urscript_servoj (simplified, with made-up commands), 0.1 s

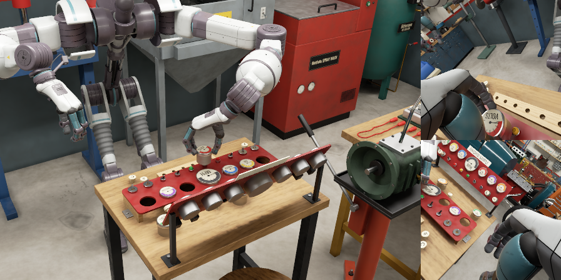R joints 115 83 -76 125 81 -65 25, 615 -354 1072, 0 0 -100, 94 34 0, 35, tips 21 30 153, 33 86 155, 9 86 154. L joints 117 36 -93 86 127 -74 -77, 716 59 956, -1 -3 -100, 50 87 -3, 49, tips 22 -22 153, 33 -92 155, 9 -92 155. Torso joints 419. Base. Camera 1916 -585 1806, -75 42 -51, 47 88 3
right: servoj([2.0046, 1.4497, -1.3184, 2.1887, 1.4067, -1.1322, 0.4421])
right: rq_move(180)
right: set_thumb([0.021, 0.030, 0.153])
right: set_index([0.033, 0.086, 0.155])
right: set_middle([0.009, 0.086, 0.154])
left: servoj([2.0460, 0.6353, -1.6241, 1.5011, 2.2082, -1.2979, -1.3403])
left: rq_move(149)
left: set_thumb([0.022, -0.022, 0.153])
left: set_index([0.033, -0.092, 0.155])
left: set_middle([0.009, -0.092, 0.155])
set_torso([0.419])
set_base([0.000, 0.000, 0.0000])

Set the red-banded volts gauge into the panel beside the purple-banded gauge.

right: servoj([1.9969, 1.4521, -1.3240, 2.1899, 1.4029, -1.1228, 0.4424])
right: set_thumb([0.021, 0.031, 0.154])
right: set_index([0.034, 0.085, 0.155])
right: set_middle([0.009, 0.086, 0.155])
left: servoj([2.0252, 0.4531, -1.6096, 1.2843, 2.2159, -1.4447, -1.5261])
left: rq_move(180)
left: set_thumb([0.023, -0.039, 0.151])
left: set_index([0.032, -0.084, 0.154])
left: set_middle([0.009, -0.082, 0.152])
set_torso([0.422])
